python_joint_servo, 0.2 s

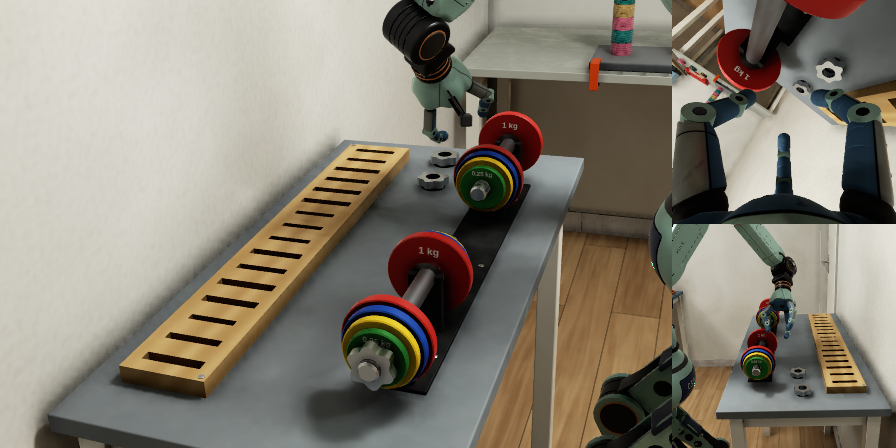R joints -23 20 112 -46 71 44, 384 -1 155, -4 -70 -71, 99 8 -14, 69, tips 0 -43 147, 37 22 147, -37 21 147. Torso joints 245. Base. Camera 0 1406 635, 36 -83 -42, -93 -37 -6
arm.servo_j([-0.403, 0.353, 1.955, -0.796, 1.242, 0.761])
arm.gripper.move(0.069)
arm.move_thumb(0.000, -0.043, 0.147)
arm.move_index(0.037, 0.022, 0.147)
arm.move_middle(-0.037, 0.021, 0.147)
torso.move(0.245)
base.move(0.000, 0.000, 0.000)

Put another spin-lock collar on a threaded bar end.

arm.servo_j([-0.327, 0.360, 1.970, -0.842, 1.169, 0.482])
arm.gripper.move(0.070)
